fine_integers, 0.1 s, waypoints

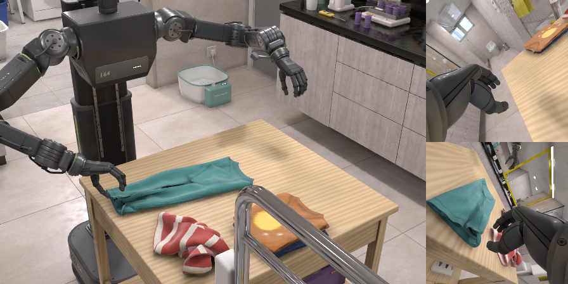R 520 -226 897, 41 24 -88, 11 94 31, 30, tips 12 19 104, 18 61 105, 3 61 105, -11 61 103, -23 63 92. L 500 426 1022, 26 0 -97, -97 0 -26, 40, tips 12 -13 104, 18 -66 105, 3 -66 105, -10 -66 102, -23 -68 92. Base. Camera 1723 -670 1776, -73 47 -50, 54 84 -1
52035,-22629,89670,2469,27011,3940,2962,1240,1865,10403,1762,6087,10498,335,6088,10536,-1062,6142,10259,-2315,6275,9161,50003,42634,102185,-20796,20797,-2728,3969,1206,-1347,10408,1758,-6566,10512,343,-6585,10506,-1047,-6571,10232,-2328,-6786,9198,0,0,0

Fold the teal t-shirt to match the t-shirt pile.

52587,-22783,90581,3123,29608,2266,2896,1247,1844,10405,1760,6092,10496,337,6092,10532,-1060,6145,10256,-2310,6290,9161,50014,42726,102145,-20801,20806,-2742,3991,1214,-1327,10408,1756,-6580,10513,345,-6588,10502,-1046,-6587,10235,-2327,-6801,9197,27,37,2
